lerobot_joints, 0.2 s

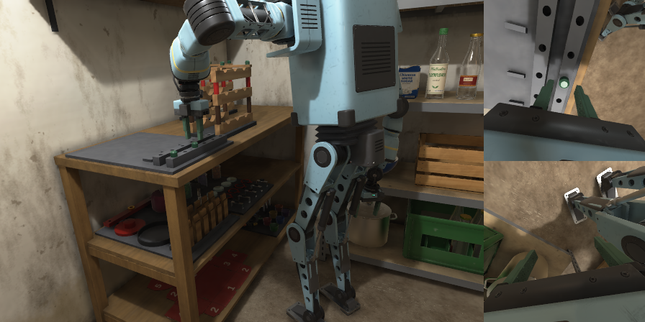R joints -10 17 -45 39 -162 8 -132, -26 -262 432, 6 13 -99, 31 94 14, 110. L joints 90 109 -110 128 75 -67 -44, 191 499 922, 0 -1 -100, -91 -42 0, 41. Torso joints 517. Base. Camera -734 999 1172, 76 -57 -32, -61 -79 -4
{"right_j1.pos": -9.7, "right_j2.pos": 17.1, "right_j3.pos": -44.7, "right_j4.pos": 39.4, "right_j5.pos": -162.3, "right_j6.pos": 7.8, "right_j7.pos": -132.2, "right_grip.pos": 100, "left_j1.pos": 89.7, "left_j2.pos": 109.2, "left_j3.pos": -110.3, "left_j4.pos": 128.0, "left_j5.pos": 74.5, "left_j6.pos": -66.7, "left_j7.pos": -43.9, "left_grip.pos": 37, "t1.pos": 516.6, "forward.pos": 0.0, "left.pos": 0.0, "turn_left.pos": 0.0}

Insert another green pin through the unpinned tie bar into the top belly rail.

{"right_j1.pos": -9.7, "right_j2.pos": 17.1, "right_j3.pos": -44.7, "right_j4.pos": 39.4, "right_j5.pos": -162.3, "right_j6.pos": 7.8, "right_j7.pos": -132.2, "right_grip.pos": 100, "left_j1.pos": 89.0, "left_j2.pos": 108.3, "left_j3.pos": -111.7, "left_j4.pos": 127.3, "left_j5.pos": 72.9, "left_j6.pos": -64.6, "left_j7.pos": -43.0, "left_grip.pos": 37, "t1.pos": 516.6, "forward.pos": 0.1, "left.pos": 0.0, "turn_left.pos": 0.0}
